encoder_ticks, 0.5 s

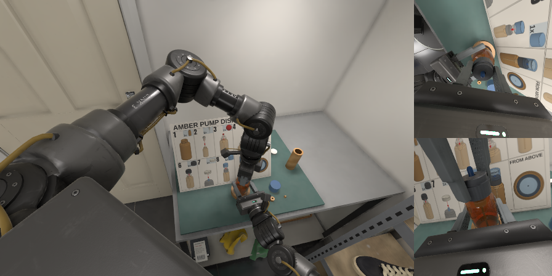R joints 31 9 -88 76 27 -7 -142, 517 135 80, 65 75 -13, 76 -65 -1, 55. L joints 91 15 -115 94 -65 -2 91, 512 129 135, 1 0 -100, 98 20 1, 44. Torso joints 844. Base. Head 33 46. Camera 118 44 741, 58 38 -72, 55 -84 0
2404,2145,1052,2914,2354,1969,433,55,3079,2217,737,3119,1308,2030,3078,44,844,0,0,2048,2425,2570

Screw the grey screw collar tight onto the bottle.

2406,2147,1051,2922,2354,1963,430,49,3133,2191,645,3133,1390,2073,2407,38,840,0,0,2048,2424,2570
